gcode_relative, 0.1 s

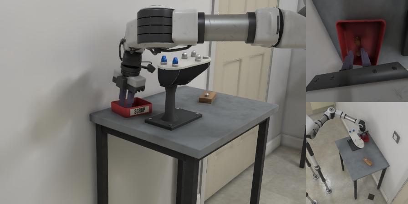R 796 -246 27, 18 -10 -98, -90 40 -20, 23. Base. Camera 369 862 392, 27 -92 -28, -96 -29 3

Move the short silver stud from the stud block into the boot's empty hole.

G91 G1 X0.0 Y0.0 Z0.0 A0.0 B0.0 C0.0 S30.8
